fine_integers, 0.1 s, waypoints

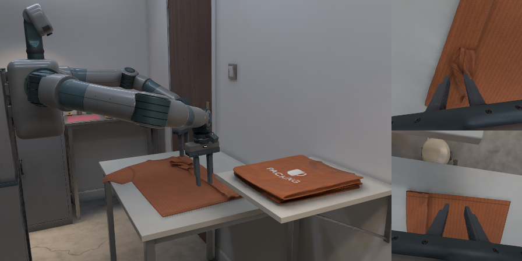R 615 -361 902, 5 0 -100, -100 0 -5, 40. L 726 116 878, 4 1 -100, -86 -52 -4, 36. Base. Camera 61 -1531 1411, 40 89 -23, 91 -41 -1
61548,-36071,90245,-21991,21927,-539,3961,72623,11564,87755,-27109,15293,-475,3564,0,0,0

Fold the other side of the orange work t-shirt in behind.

61623,-36083,90168,-21951,21906,-590,3961,72627,11175,85122,-29586,10652,34,3564,-10,0,-1
